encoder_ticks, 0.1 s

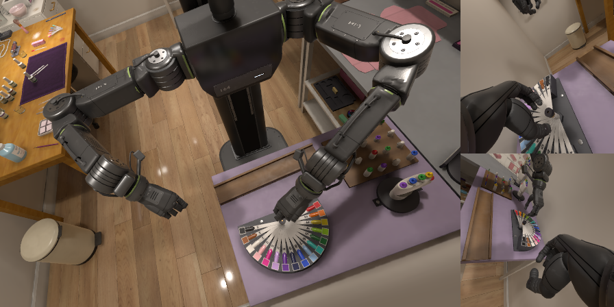R joints 87 90 -84 121 105 -58 -22, 419 -312 210, 0 0 -100, 65 76 0, 6, tips 15 26 91, 15 53 92, 5 37 62, -8 34 56, -18 33 50. L joints 97 24 -112 93 103 -34 -12, 517 -26 124, 1 0 -100, -29 96 0, 34, tips 13 -16 104, 20 -63 105, 5 -62 105, -8 -34 55, -18 -33 50. Torso joints 690. Base. Camera 684 -107 809, -51 -2 -86, 30 93 -20
3041,3074,1097,3427,3239,1388,1801,6,15,26,91,15,53,92,5,37,62,-8,34,56,-18,33,50,3155,2325,770,3105,3219,1663,1916,34,13,-16,104,20,-63,105,5,-62,105,-8,-34,55,-18,-33,50,690,0,0,2048

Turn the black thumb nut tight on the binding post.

3041,3074,1097,3427,3239,1388,1802,6,15,26,91,15,53,92,5,37,62,-8,34,55,-18,33,49,3242,2455,723,3269,3134,1672,2073,34,14,-16,104,20,-63,105,5,-62,105,-8,-34,55,-17,-33,50,690,0,0,2048
